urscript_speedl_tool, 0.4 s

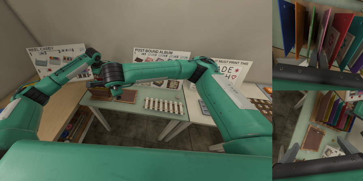R -123 387 333, -22 86 46, -39 -51 77, 110. L -288 501 568, -10 98 16, -10 15 -98, 5. Camera 1392, 0 77 64, 100 0 0

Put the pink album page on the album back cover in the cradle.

speedl(in_tool([0.000, 0.000, 0.000, 0.00, 0.00, 0.00]), a=5) # right
rq_move(0) # right
speedl(in_tool([-0.015, -0.010, -0.136, 0.00, 0.00, 0.00]), a=5) # left
rq_move(254) # left
